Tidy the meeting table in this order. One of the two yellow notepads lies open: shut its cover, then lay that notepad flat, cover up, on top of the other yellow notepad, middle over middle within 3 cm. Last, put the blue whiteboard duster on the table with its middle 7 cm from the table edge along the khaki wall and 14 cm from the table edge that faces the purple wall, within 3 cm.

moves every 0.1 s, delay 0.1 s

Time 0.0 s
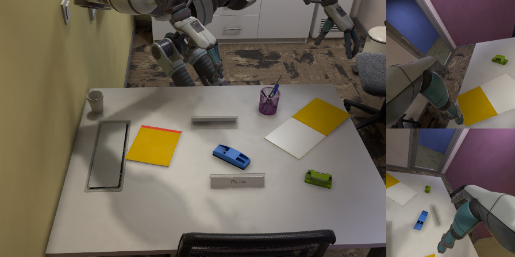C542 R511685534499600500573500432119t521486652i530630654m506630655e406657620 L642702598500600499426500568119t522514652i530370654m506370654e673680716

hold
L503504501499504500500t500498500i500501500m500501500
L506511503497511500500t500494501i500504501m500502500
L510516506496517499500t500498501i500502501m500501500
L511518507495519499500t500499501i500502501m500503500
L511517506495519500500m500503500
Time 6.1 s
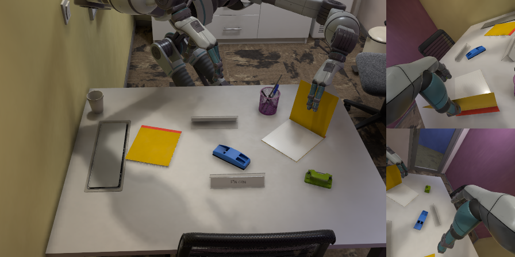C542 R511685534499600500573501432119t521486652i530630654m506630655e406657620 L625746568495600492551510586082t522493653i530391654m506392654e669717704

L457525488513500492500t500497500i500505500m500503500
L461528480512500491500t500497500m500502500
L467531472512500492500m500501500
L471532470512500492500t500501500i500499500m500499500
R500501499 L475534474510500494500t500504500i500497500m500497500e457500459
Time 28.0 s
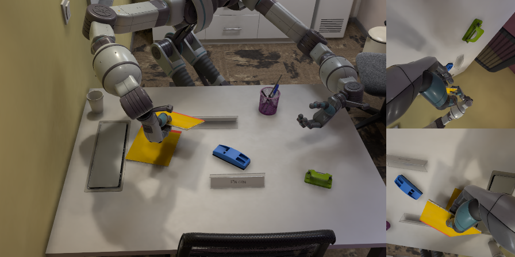C542 R478747533534541585485591462000t521546652i528565654m506565654e415679599 L616746551423450460544413523038t521471653i530413654m506413654e651752693

R459514501500488501500
R478508500
hold
hold
hold
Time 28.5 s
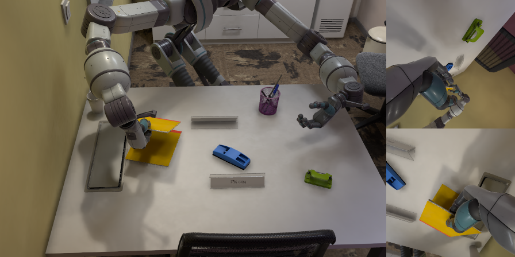C542 R461753533521541589491591460000t521546652i528565654m506565654e414679600 L616746551423450460544413523038t521471653i530413654m506413654e651752693

R500513500
R500525500
R500530500
R500525500
R500518500
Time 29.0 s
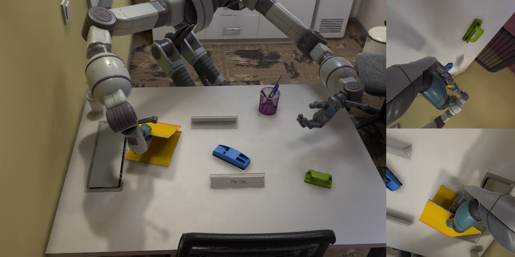C542 R461761533520541589491591460000t521546652i528565654m506565654e415682599 L616746551423450460544413523038t521471653i530413654m506413654e651753693

R500513500499500500500t502520493i501486494m500494497
R499515496495500501500t501507498i501495498m500498499
R498519494491500502500t500499500i499500500m501500500
R499514496489500503500i499501500m500501500
R500505500488500503500i500499500m500499500
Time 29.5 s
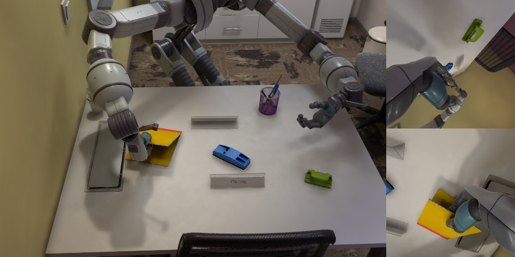C542 R461770532520546587490589455001t521544653i528566655m506566655e415684598 L616746551423450460544413523038t521471653i530413654m506413654e651753693

R501499502488500503500i500500499m500500499
R501499502488500502500t500499499i500501499m500501499
R500505500486501502500t500495500i500507500m500506499
R499511498484501504500t501497500i501506500
R499512499483501504500t501495501i501507500m500508500
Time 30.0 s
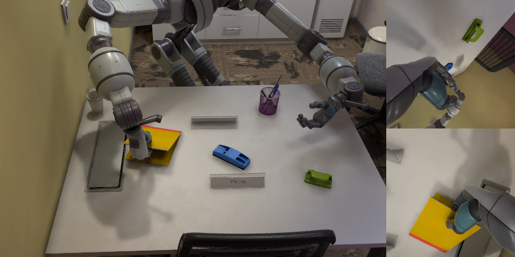C542 R461773532517564575486577438007t520542652i527569654m506569654e413672604 L616746551423450461544413523038t521471653i530413654m506413654e651753693

R500509499483500504500m500506500
R500505500482500504500t500494500i501506500m500506500
R500503500482500504500t500497500i502504500m500502500e503468515
R499501500483501504500t500495500i502507500m500504500
R499500498485500503500
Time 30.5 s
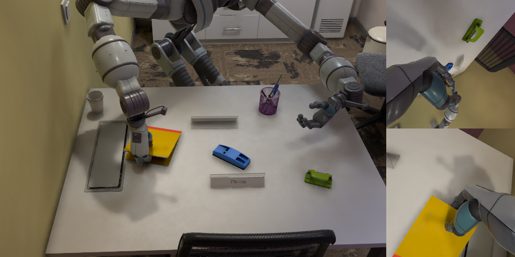C542 R460778530512584553481554418024t521535653i529580654m506579654e412659611 L616746551423450461544413523038t521471653i530413654m506413654e651752693

R499500495488500502500t500494500i501507500m500506500
R498500492491500502500t500496500i500504500m500503500
R498496489t500494500i500506500m500505500
R501490489i499501500
R513478493t500494500i499502500m500507500
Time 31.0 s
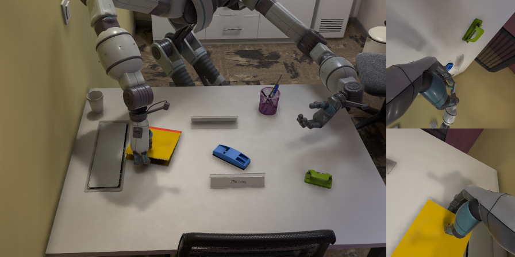C542 R460778527508593537479538410038t521529653i531589654m506586654e414651614 L616746551423450461544413523038t521471653i530413654m506413654e651752693

R527467499i499500500m500504500
R540463504499501500500t500494500i500504500m500505500
R545467505498502501500t501497500i500502500m500501500
R548475505496503502500t501495500i500505500m500504500
R551482505495504502500t500497500i500502500m500502500
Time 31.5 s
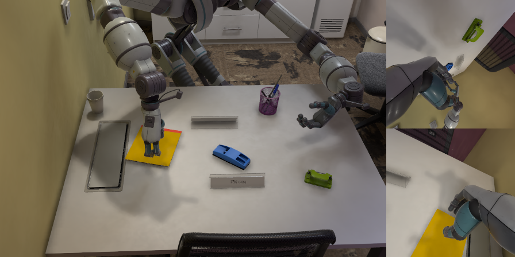C542 R473763526508593535478536409051t521521653i530592654m506593654e418646614 L616746551423450461545413523038t521471653i530413654m506413654e651752693

R554488506494505503500t500495500i500505500m500505500
R555491506493506503500t500493500i500507500m500507500
R556494507493506503500t500490500i500510500m500510500
R556496507492506503500t500489500i500511500m500510500
R555498507492506503500t500493500m500507500
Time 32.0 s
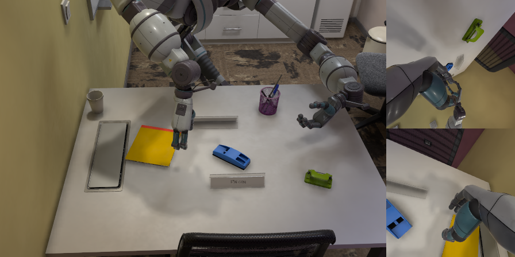C542 R500757528506597523468524408069t521512653i530601655m506602654e431639608 L616746551423450461545413523038t521471653i530413654m506413654e651752693

R556500507492506503500t500498500
R556501506491507504500t500501500
R556504507491508504500e556495477
R555509507490508504500e554506474
R550516507489509504500e550518471
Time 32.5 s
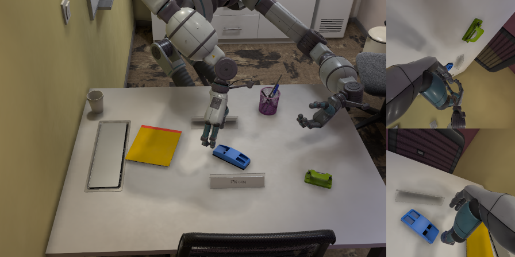C542 R527756530500600508455507411082t521507653i530609655m506609654e457634597 L616746551423450461545413523038t521471653i530413654m506413654e651752693

R535530506488509505500e546528469
R520540504488509505500e540533471
R507533502492506503500e527524481
R502515500e511511492 L499500500
R500500500
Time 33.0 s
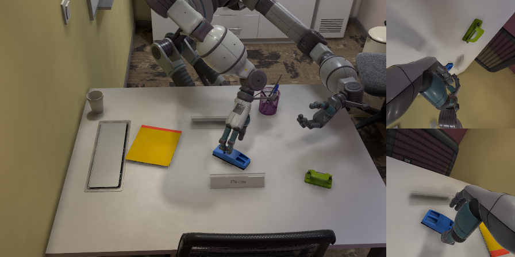C542 R543770531492599489443486419081t521507653i530609655m506609654e479646583 L616747551423450460545413523038t521471653i530413654m506413654e651753693

hold
hold
R500501499500500500500
R500502499
R499512499500503500500e497517491
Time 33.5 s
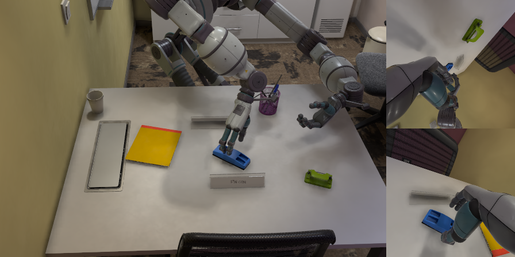C542 R543770531492599489443486419081t521507653i530609655m506609654e479646583 L616746551423450460544413523038t521471653i530413654m506413654e651752693

R498524497500506500500e500529485
R497533496
R499530497500502500500
R501518500
hold
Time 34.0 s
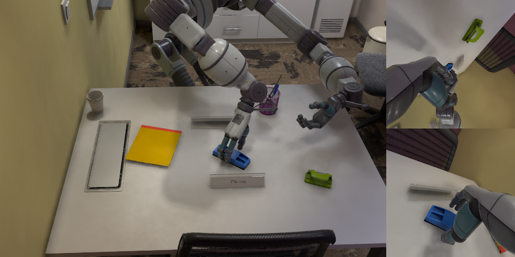C542 R542781530491599489439486422081t521507653i530609655m506609654e481656578 L616747550423450460544413523038t521471653i530413654m506413654e651753693

L500499501
R499500500t500502500i500498500m500499500
Rt500506500i500495500m500495500
Rt500509500i500492500m500492500
Rt500511500i500490500m500490500
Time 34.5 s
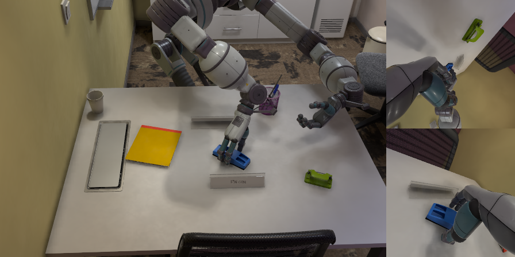C542 R542783530491599489439486422077t521509653i530607654m506607654e482657577 L616746551423450460544413523038t521471653i530413654m506413654e651753693

Rt500511500i500489500m500489500
Rt500510500i500489500m500489500
Rt500509500i500489500m500489500
Rt500497500i501500500m500499500
Rt501508499i500496499m500499499
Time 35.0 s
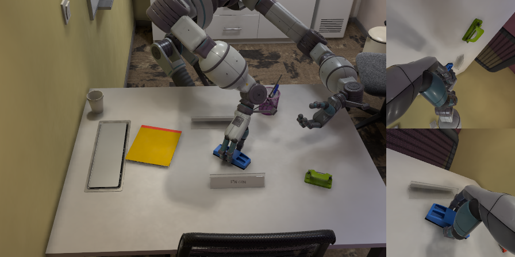C542 R542782530491599489439486422050t521522653i530591655m506592655e482657577 L616746551423450460544413523038t521471653i530413654m506413654e651753693

Rt501520497i500490498m500496498
Rt502529494i499484497m500492498
Rt502526494i499484496
Rt502528493i499480495m501488497
Ri500480496
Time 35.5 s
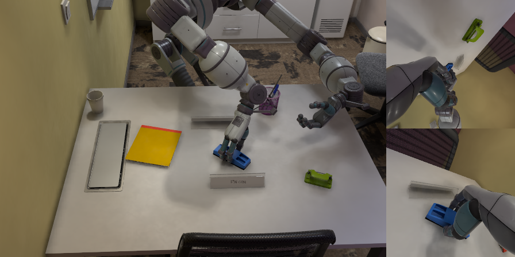C542 R542783530491599489439486422047t522524653i529591654m506592654e481657577 L616746551423450460544413523038t521471653i530413654m506413654e651753693

hold
hold
R494482497500501500500
R486466492500503500500
R472465484500505500500
R460478478500507500500 L499499501
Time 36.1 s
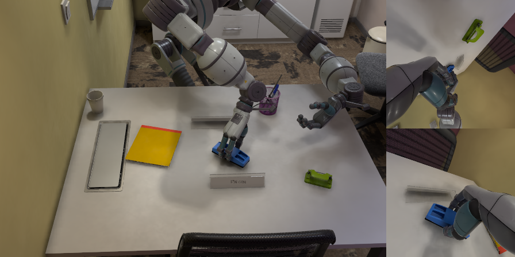C542 R540776529491599489437486423047t521523653i530590655m506592654e477654579 L616747551423450460545413523038t521471653i530413654m506413654e651753693

R453490474500508500500
R453494473500508501500e467506506
R453495473500508501500e470504507
R453495474499508501500e472507506
R452496474499508500500e473508506
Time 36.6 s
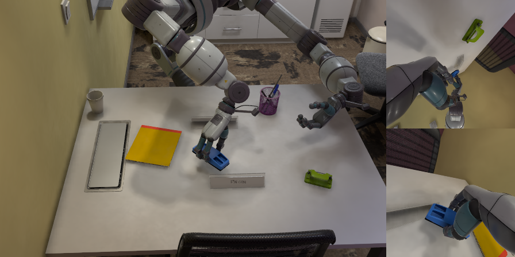C542 R518770517490599491428487432047t521523653i530590655m506592654e458656583 L616747551423450460544413523038t521471653i530413654m506413654e651753693

R452498473499508500500
R453498473500508501500
R452498474500509501500
R453497474499509501500e483508505
R453498473499508501500e486507504
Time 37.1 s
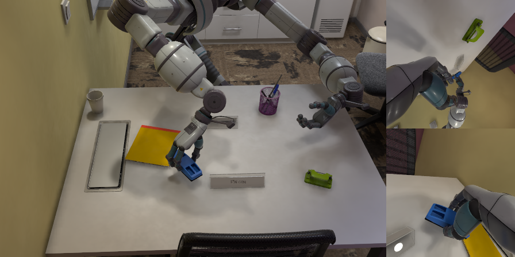C542 R494769504489599493419487443047t521523653i530590655m506592654e445661586 L616746551423450460544413523038t521471653i530413654m506413654e651752693

R453498473499508501500e487507504
R452499473499508500500e488510502
R452499474499508500500e490510501
R453499474499508501500e493510500
R453499474499508501500e495512498
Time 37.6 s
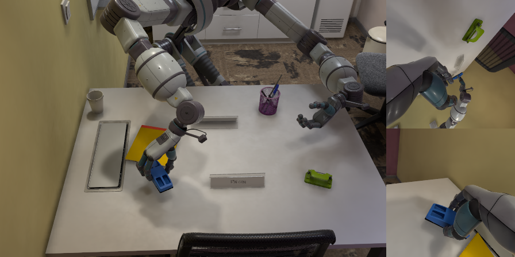C542 R469768491488599494411487455047t521523653i530590655m506592654e438665588 L616746551423450460544413523038t521471653i530413654m506413654e651752694

R453500474500508501500e497513497
R453500473499508500500e499512496
R453500474499508500500
R453501474499508501500
R453501474499508501500
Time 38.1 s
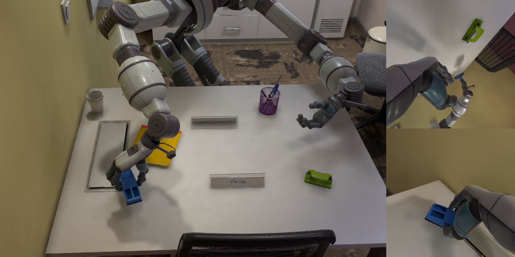C542 R445768478488599496406487469047t521523653i530590655m506592654e436672586 L616746551423450460544413523038t521471653i530413654m506413654e651753694

R454503474499508501500
R454504475499507501500
R459505478499506501500e520515485
R464506481499505500500e522514485
R469509483499505500500
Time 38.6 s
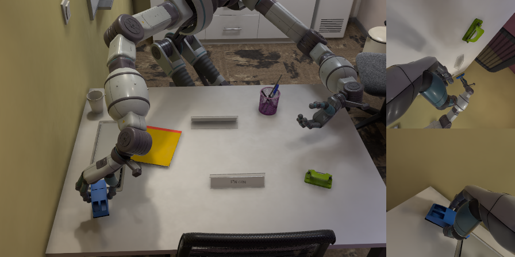C542 R421770466487599498403487481047t521523653i530590655m506592654e442681581 L616746551423450460544413523038t521471653i530413654m506413654e651752694

R471517487
R474525490499502501500
R481526493
R491522496t503529494i499482496
R499514499499500501500
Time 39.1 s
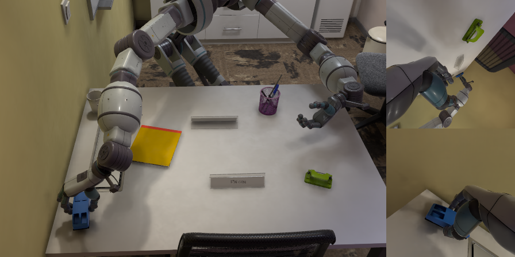C542 R407779460487599499402487487047t521523653i530590655m506592654e450693575 L616746551423450460544413523038t521471653i530413654m506413654e651753694

R501507500
hold
hold
hold
Rt501515497i500491498m500495499
Rt499500500i500499500m500499500
